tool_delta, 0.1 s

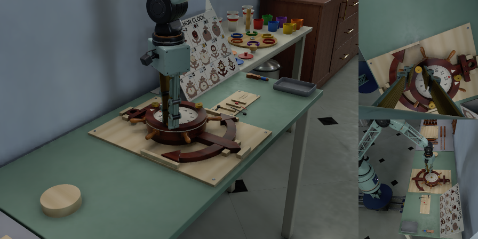R -35 565 1091, 0 100 0, -43 0 90, 31. Base. Camera 657, -1 46 89, 100 1 0

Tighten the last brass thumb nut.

R500500500500500461500 B500500500
